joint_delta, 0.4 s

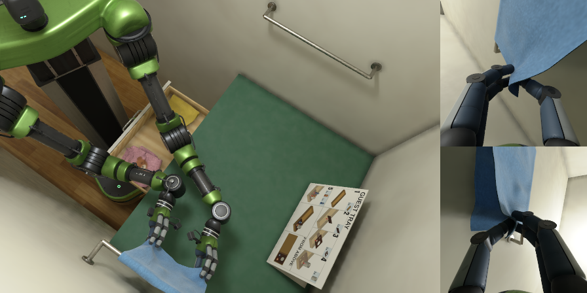R joints -38 25 79 -98 -94 50, 647 -43 1162, 60 -44 67, -12 77 62, 0, tips 0 -5 146, 12 5 147, -12 4 147. L joints -2 37 61 89 -59 -58, 817 33 1153, 59 -51 62, 5 -75 -66, 0, tips 0 6 142, 12 -7 145, -12 -6 145. Torso joints 587. Base. Camera 738 41 2170, -23 25 -94, 55 83 9

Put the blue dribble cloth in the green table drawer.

R461504530569497550500t500527484i500478488m500479489 L532459602415486552500t500484491i500515493m500515493 B500500500
